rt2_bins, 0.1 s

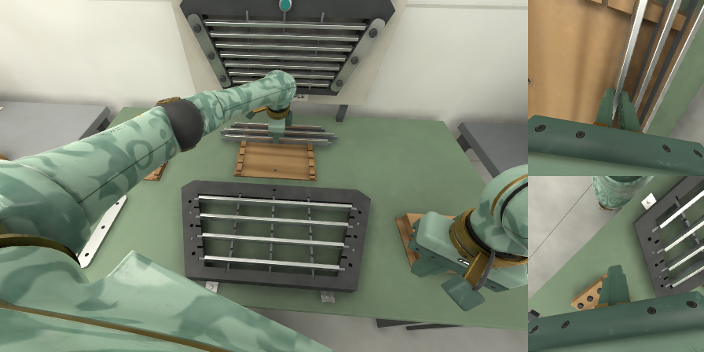R 322 -179 152, -1 1 -100, 15 99 1, 0. L 650 212 35, 17 6 -98, 93 33 17, 10. Base. Head 23 53. Camera 125 30 544, 56 24 -80, 40 -92 0

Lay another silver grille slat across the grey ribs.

0 128 128 128 128 128 128 255 128 128 128 128 128 128 255 128 128 128 128 128
